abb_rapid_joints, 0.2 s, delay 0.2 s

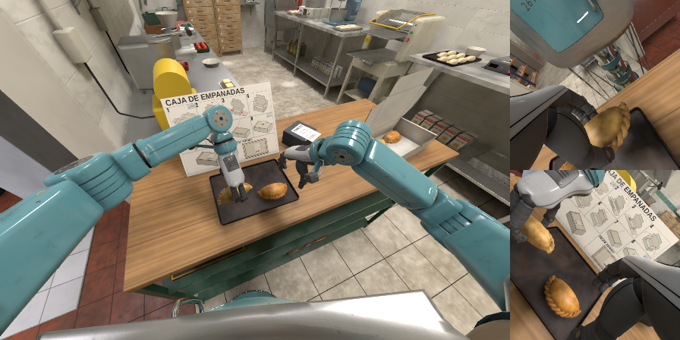R joints 42 41 -42 124 44 -84 30, 443 -149 140, -2 1 -100, 88 47 -2, 72, tips 15 3 124, 21 90 126, 4 90 125. L joints 73 11 -74 69 99 -98 -97, 425 35 104, 6 3 -100, 90 42 7, 44, tips 15 -18 124, 21 -77 125, 4 -77 125. Torso joints 384. Base. Camera 121 -7 557, 65 -6 -76, -9 -100 0
T_ROB_R: MoveAbsJ [42.4,40.8,-41.7,124.1,43.9,-84.0,29.6], vmax, fine, tool0;
T_ROB_R: g_MoveTo 72.1;
T_ROB_R: Set_thumb [14.9,3.1,124.3];
T_ROB_R: Set_index [21.2,90.3,125.6];
T_ROB_R: Set_middle [3.8,90.1,125.1];
T_ROB_L: MoveAbsJ [73.1,10.9,-74.0,69.0,99.1,-98.3,-97.0], vmax, fine, tool0;
T_ROB_L: g_MoveTo 43.7;
T_ROB_L: Set_thumb [15.0,-18.5,123.9];
T_ROB_L: Set_index [21.1,-77.4,125.2];
T_ROB_L: Set_middle [3.9,-77.0,124.6];
Set_torso [384.4];
Set_base [0.0,0.0,0.0];

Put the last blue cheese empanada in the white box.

T_ROB_R: MoveAbsJ [45.9,32.9,-44.9,115.2,34.9,-90.5,38.6], vmax, fine, tool0;
T_ROB_R: g_MoveTo 72.3;
T_ROB_R: Set_thumb [14.9,3.0,124.3];
T_ROB_R: Set_index [21.1,90.7,125.5];
T_ROB_R: Set_middle [3.8,90.3,125.1];
T_ROB_L: MoveAbsJ [69.2,25.8,-66.7,89.1,100.2,-88.0,-71.3], vmax, fine, tool0;
T_ROB_L: g_MoveTo 28.9;
T_ROB_L: Set_thumb [15.2,-25.4,122.9];
T_ROB_L: Set_index [21.1,-73.6,124.8];
T_ROB_L: Set_middle [3.9,-74.2,124.0];
